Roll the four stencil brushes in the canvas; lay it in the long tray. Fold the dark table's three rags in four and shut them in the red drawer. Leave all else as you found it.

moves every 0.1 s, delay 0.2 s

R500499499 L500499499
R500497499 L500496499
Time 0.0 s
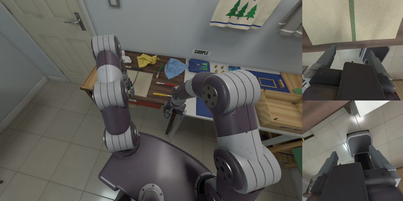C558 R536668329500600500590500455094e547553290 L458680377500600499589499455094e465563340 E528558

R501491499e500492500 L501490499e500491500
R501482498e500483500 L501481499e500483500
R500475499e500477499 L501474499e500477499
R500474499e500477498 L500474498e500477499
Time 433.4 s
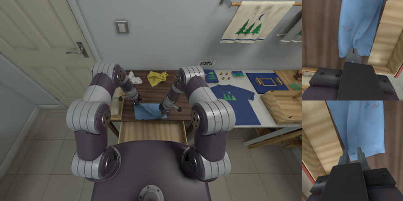C558 R522704350479598502505499600028e539582326 L480695360521598500502500400002e465578325 E500557

R498508500
R499505499
R500502499
hold
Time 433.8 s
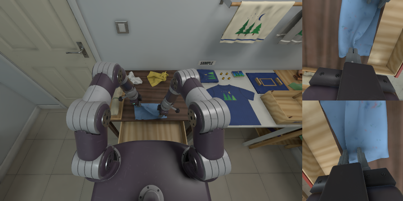C558 R520710351479598502508500600028e537587328 L480695360521598500502500400002e465578325 E500557

R500499499500500500497
hold
hold
hold
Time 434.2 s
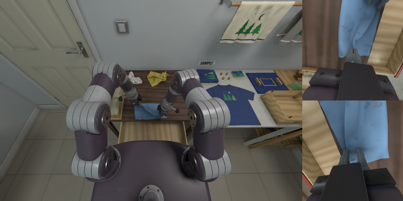C558 R519710351479598502508500600025e537587328 L480695360521598500502500400002e464578325 E500557

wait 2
R501500499
R501501499
R500502499
hold
R500501499
R500501499500500500494
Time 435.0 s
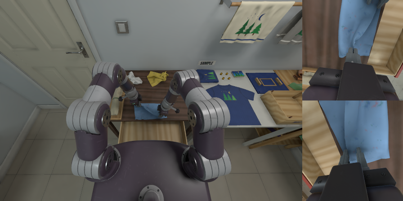C558 R520711351479598502508500600025e537588328 L480695360521598500502500400002e464578325 E500557

R500501499
hold
hold
R500501499500500500495
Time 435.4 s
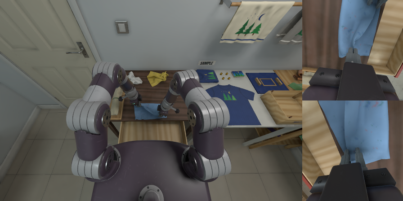C558 R520711351479598502508500600019e537588328 L480695360521598500502500400002e464578326 E500557

hold
hold
hold
R500501500500500500495
hold
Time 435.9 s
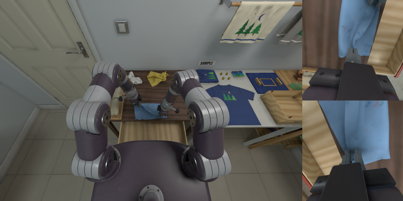C558 R520711351480598502508500600014e537588328 L480695360521598500502500400002e464578326 E500557

hold
R500500499
R500500499501500500497
hold
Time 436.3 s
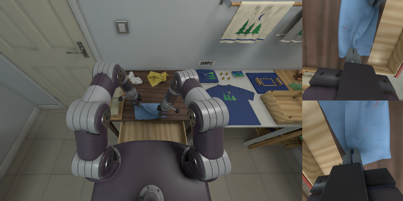C558 R520711351480598501508500600009e537588329 L480695360521598500502500400002e464578326 E500557

R500501499500500500505
hold
R500501499500500500495
hold
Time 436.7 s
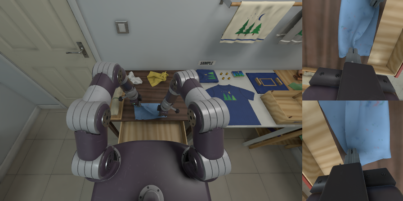C558 R520711351480598502508500600004e537588328 L480695360521598500502500400002e464578325 E500557

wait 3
R500500499
hold
hold
R500498499
R500495500500500501510
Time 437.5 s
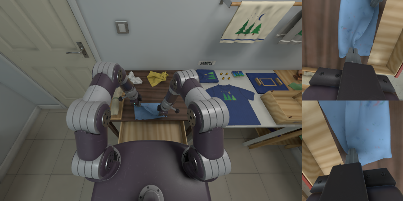C558 R520711351480598502508500600000e537588328 L480695360521598500502500400002e464578325 E500557

R500493501500500501508
R500492502500501501521
R500494503
R501496504501501500525
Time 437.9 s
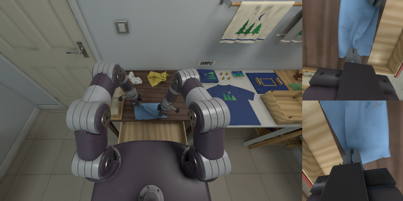C558 R520709351479598501508500600006e537587328 L480695360521598500502500400002e464578325 E500557

R501499503
R500501503
R500504502
R500505501500501500500
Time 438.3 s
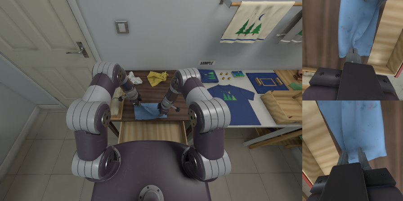C558 R520708353479598502509500600031e538586328 L480695360521598500502500400002e464578325 E500557

R500505500
R500503499
R500501499
R500500499
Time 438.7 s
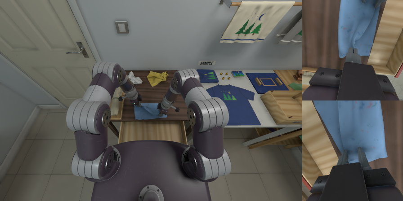C558 R520710354479598502510500599031e537588329 L480695360521598500502500400002e464577325 E500557

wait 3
R500500499
R500501499
R500502499
R500502499
hold
hold
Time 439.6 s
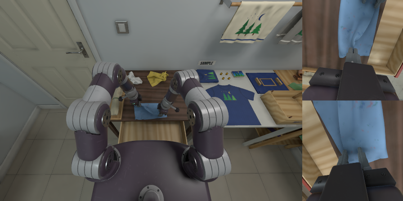C558 R520711354479598503510500599031e537589329 L480695360521598500502500400002e464578325 E500557

hold
R500502499500500500492
hold
R500501499
hold
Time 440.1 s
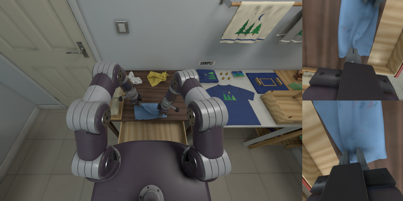C558 R520711354479598502510500599023e537589330 L480695360521598500502500400002e465578326 E500557

R500502499500500500496
hold
R500501499501500500493
hold
R500502500500500500497
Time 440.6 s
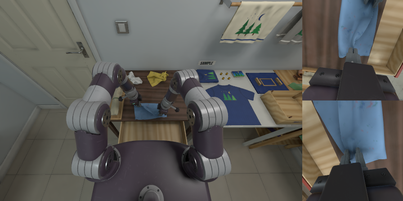C558 R520711354479598502510500599020e537589330 L480695360521598500502500400002e464578326 E500557

hold
R500501500500500500496
hold
R500501499501500500495
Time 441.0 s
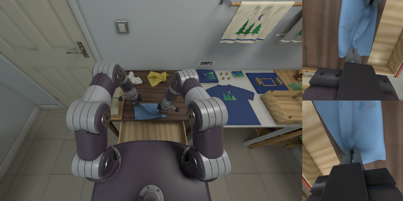C558 R520711354479598502510500599010e537589330 L480695360521598500502500400002e465578326 E500557

R500502499
hold
R500501499
hold
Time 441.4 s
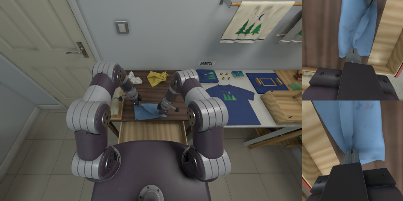C558 R520711354479598503510500599002e537589329 L480695360521598500502500400002e464578325 E500557

hold
R500499499
R501496500500499500500
R501492502
R502487503499499500500
R502484504499498500500 L499498500
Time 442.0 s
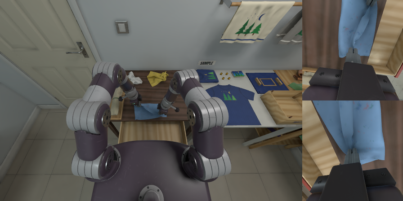C558 R520711354479598503510499600002e537588329 L480695360521598500502500400002e464578325 E500557

R503483506500497500500 L499497501500499500500
R503482510500495500500 L498496502500498500500
R504481513500494500500 L497495503500498500500
R505480515500494500500 L496493504500498500500
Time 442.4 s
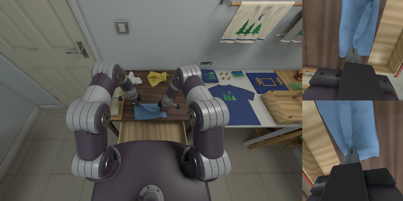C558 R520705356479598502507500600002e538583330 L480694360521598500503500400002e464577325 E500557

R505480516500494500500 L496493505500498500500
R505480515500493500500 L497493504500497500500
R505482514500494500500 L497494504500497500500
R504486511500495500500 L497495503
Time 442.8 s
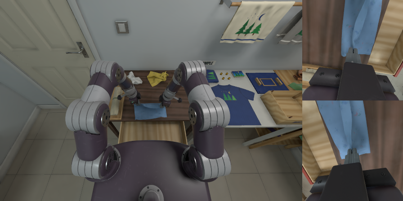C558 R522697363479598500498500600002e540578330 L478692362521598501506500400002e463576325 E500557

R502491507 L498497502501499500500
R501495503500498500500
hold
hold
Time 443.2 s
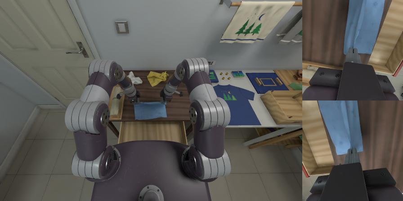C558 R523691368479598498491500600002e542576331 L477690364521598502509500400002e462575325 E500557

hold
R500502496 L500501496
R500504493 L500504492
R501508488 L501509487500499501500
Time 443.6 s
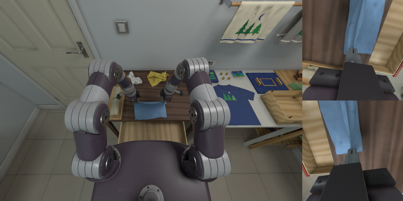C558 R523691368479598498490500600002e542576331 L477690364521598502509500400002e462575325 E500557

R501512484 L502512482
R502516482500499500500 L503515481500499500500
R502518483 L502518481500499500500
R502519484500499500500 L502519483
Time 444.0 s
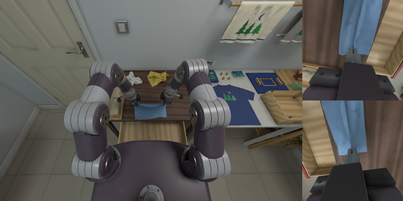C558 R523694364479598498490500600002e542577330 L478694359521598502510500400002e463576324 E500557

R501518487 L502519486500499500500
R501518490 L502518489
R501517492500499500500 L501517491
R501514493 L500514493
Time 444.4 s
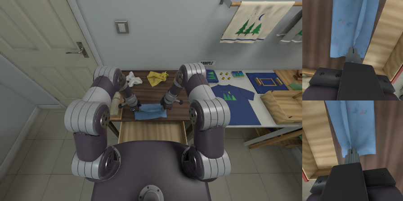C558 R524702358479598497489501599002e542582331 L479702353521598502511500401002e464581324 E500557

R501511495 L500512495
R500508496 L500508496
R500505498 L500505498
L500502498
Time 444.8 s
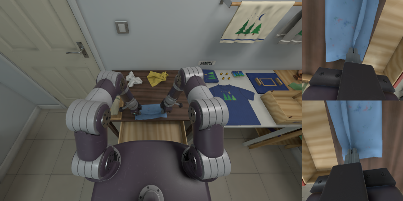C558 R525709355479598497488501599002e542587332 L480709350521598502511500401002e465587324 E500557

hold
hold
R500499498498500499500 L500499499498499500500
R500497497496500499500 L500498498495499499500
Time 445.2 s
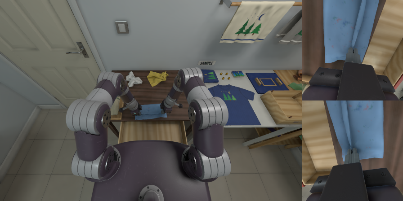C558 R525710355479598497488501599002e541588332 L480710350521598503511500401002e465588324 E500557

R500496496492499499500 L500497496491500499500
R500494495489499499500 L500495495489500499500
R500495495486500499500 L500495495487500499500
R501496495485500499500 L500496496486500499500
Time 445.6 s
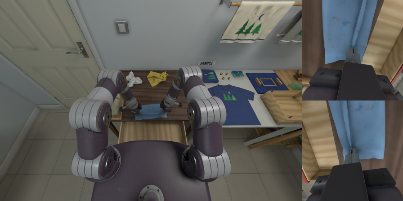C558 R525709354480598491488506599002e541588333 L480709349522597496512494401002e465588326 E500557

R501498497486500498500 L500498497486500499500
R501500498488500498500 L500500498487500499500
R500502499492500499500 L499503499491500499500
R500503500496500500500 L499504499495500499500
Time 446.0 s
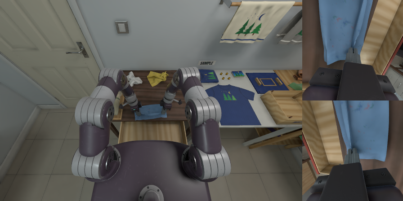C558 R525708353483594470489528595002e541592336 L480708348524594476511472405002e464590331 E500557

R500503500498500500500 L500503499
R500503499 L501502500
hold
hold
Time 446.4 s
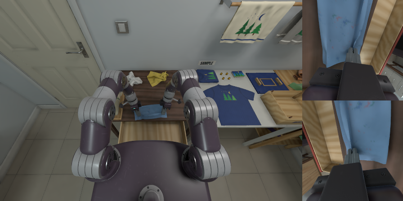C558 R525709353483592464489535593002e541597338 L480709347525592469511466407002e463594333 E500557

hold
R500498498500500500510 L500499497500500500510
R500497496500500500514 L500498495500500500514
R500497495 L500497495
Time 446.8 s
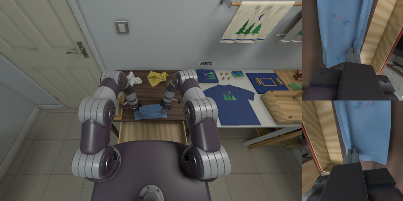C558 R525710353483592464489535593002e541597338 L480709348525592469511466407008e463595333 E500557

R500497495500500500508 L500497495500500500508
R500497494 L501497495
R501497494500500500508 L501498495500500500508
R501497494 L500498495
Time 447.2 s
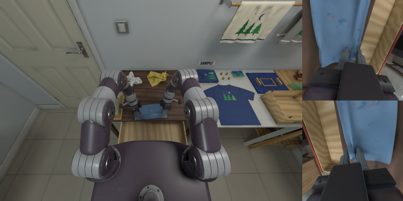C558 R525709351483592464489535593024e541596338 L480709346525592469511465407024e463594332 E500557

R501497495 L500497494
R500497495 L500496494
R500495496 L501494495
R500490496 L501490496
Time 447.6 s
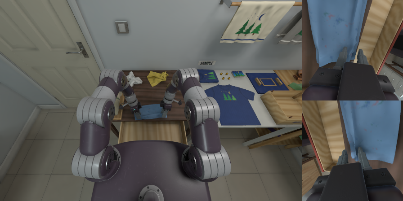C558 R525708349483592464489535593032e541594337 L480708344525592469511465407032e463592332 E500557

R501484496 L500485496
R501477496 L500477497
R500472498 L500471498
R500472499 L500472499
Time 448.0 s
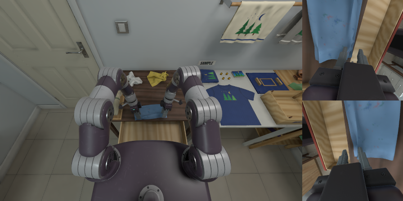C558 R525703348483592464489534593032e541590336 L480703342525592469511466407032e464588330 E500557

R500477499 L500477499
R500486499 L500486500
hold
hold
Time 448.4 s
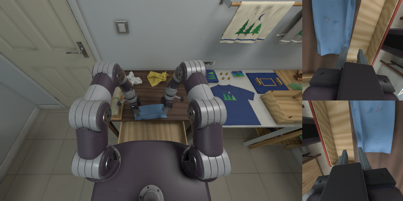C558 R525693348483592464489534593032e541581333 L480693343525592470511466407032e463579328 E500557

hold
R499499499501502500500 L501499501502503500500
R497498499503505500504 L502499505504505500504
R496498499505509501500 L504498510505508501500
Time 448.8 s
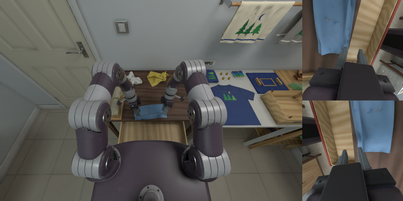C558 R525693348483592464489535593032e541580333 L480692343525592469511465407032e463578327 E500557

R494498499507511501503 L505497514507511501503
R493497500508513501500 L505497516508514501500
R492497500508514501503 L505497517509514501504
R493497500509514501500 L506498518509514501500
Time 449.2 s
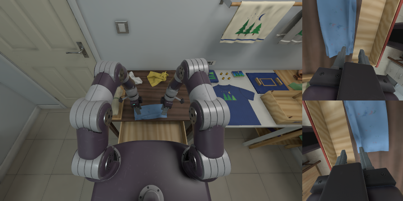C558 R523692348478594474501527596039e542577331 L482692348520594474498474404039e465578327 E500557

R493497500509515501504 L506497519509515501503
R493496500508515500500 L506497517509515501500
R492497500507515500500 L507498516508515501500
R491498499507515501500e494495490 L507499513507515501500
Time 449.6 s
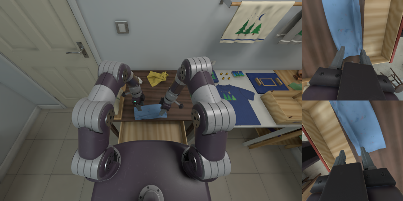C558 R520691348473596491522515596046e541572327 L484691356514597482477485404046e469578327 E500557

R491500498506516501500 L506500511506516501500
R491501497504516501500 L506501510505516501500
R491501497503516501500 L507502508504516501500
R491500497503517501500 L507502508504516500500
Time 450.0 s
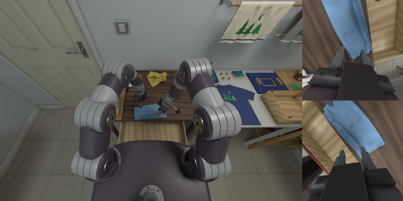C558 R517691348472596506543507590046e539570322 L486691362509599488456493410046e472578327 E500557

R490500497504517500500 L507502508504516500500
R490501497504517500500 L507502507504517500500
R491501497503516501500 L507502507504517501500
R491502497503516501500 L507502507504516501500
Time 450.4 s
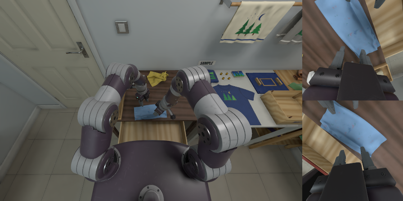C558 R513692347475595517564503577046e536571314 L489693365506599492436497423046e475581328 E500557

R491503498503517501500 L507503507503516501500
R491505498503517501500 L508505505503517500500
R492506499503516501500 L508507504504516500500
R493507500503514501500 L507508502503514501500
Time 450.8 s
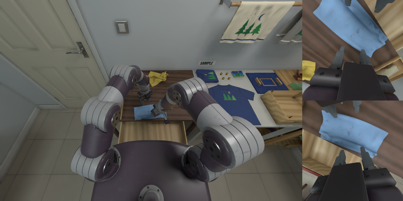C558 R509693346479594527581501559046e534575305 L492694369503600495419499441046e477583328 E500557

R494507499502512500500 L506507502503512501500
R495507499501511500500 L506506502502511501500
R494507500502513501500 L506508502502512500500
R492509501503515501500e488509502 L507509503503515500500e506508502
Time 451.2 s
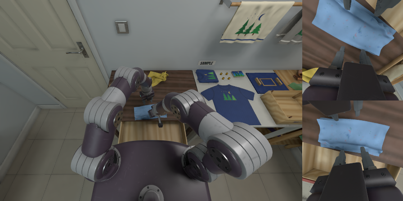C558 R507696346484593533590500544046e533582297 L495697370501600498410501457046e480586329 E500557

R492509501503515501500e485506507 L507509502503516501500
R491509502503516502500e484508506 L508508502503515501500e505503503
R494510500502513501500e488510503 L506509500502511501500
R496504499502508501500e492504502 L504504501502508500500
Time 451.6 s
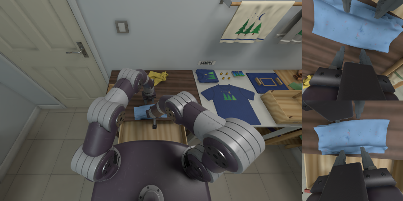C558 R504700347491592539597500523046e529584297 L498701372500600502402501478046e482589329 E500557

R498502498501504501500e496502502 L502502500501504500500
R499500499
hold
L500499499
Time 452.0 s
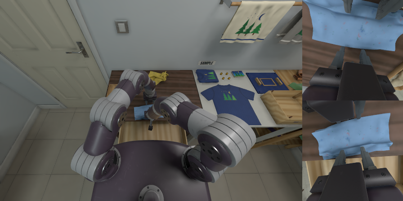C558 R502702347494591542599501512046e525587298 L499703372500600503401500488046e484591330 E500557

hold
R500501499 L500501499
R500503498501500500500 L500503498
R500507498502500500500 L499507498
R500509497503500500500e497510500 L499510498
R500511497503499500500e497510502 L499511498500499500500e500505502
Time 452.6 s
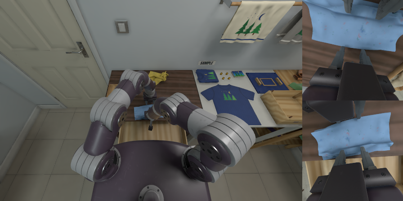C558 R502703347494591542599501512046e525588298 L500704372500600503401500488046e484592330 E500557

R500511497e497510502 L500510498
R500508497502499500500e498508501 L500509498
R500505497 L500506498
R499502498
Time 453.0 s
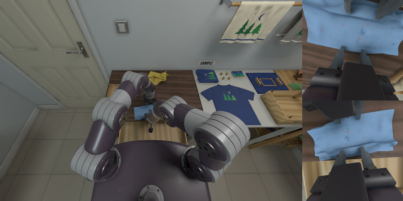C558 R502707346494589545599500513046e524593298 L499708372500600503401500487046e485595331 E500557

L500500499
hold
hold
hold
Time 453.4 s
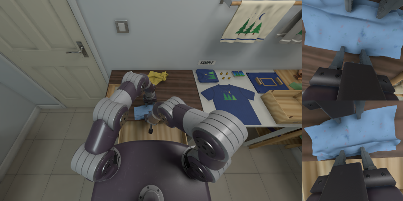C558 R502708346494588546599500514046e523593298 L499710371500600503401500487046e485596331 E500557

R501501501 L500500498
R500503502 L499502497
R500503502 L499503497
L500502499
L500502500
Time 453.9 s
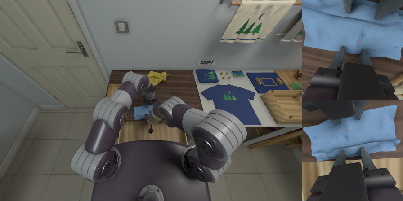C558 R502709346494589546599500514046e523594298 L499710371500600503401500487046e485596331 E500557

hold
hold
R500502500500500501490 L500502500501500500490
R500501500500500501490 L500502500501500500490
